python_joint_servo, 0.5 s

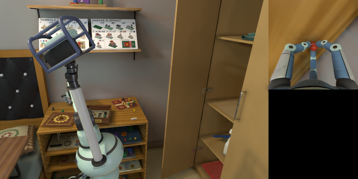R joints 77 71 29 21 62 -2, 177 -756 22, 20 -24 -95, 12 -96 27, 17, tips 0 -16 145, 15 8 145, -14 8 145. Torso joints 169. Base. Camera -150 1083 858, -18 -91 -36, -98 19 1
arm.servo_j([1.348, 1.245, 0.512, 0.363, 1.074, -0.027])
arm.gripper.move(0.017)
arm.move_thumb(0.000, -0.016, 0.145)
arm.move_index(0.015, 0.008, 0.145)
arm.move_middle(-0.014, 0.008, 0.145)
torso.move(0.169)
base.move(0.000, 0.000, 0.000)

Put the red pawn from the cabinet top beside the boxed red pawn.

arm.servo_j([1.397, 0.987, 0.887, 0.444, 1.011, -0.292])
arm.gripper.move(0.002)
arm.move_thumb(0.000, -0.010, 0.143)
arm.move_index(0.007, 0.003, 0.141)
arm.move_middle(-0.006, 0.004, 0.141)
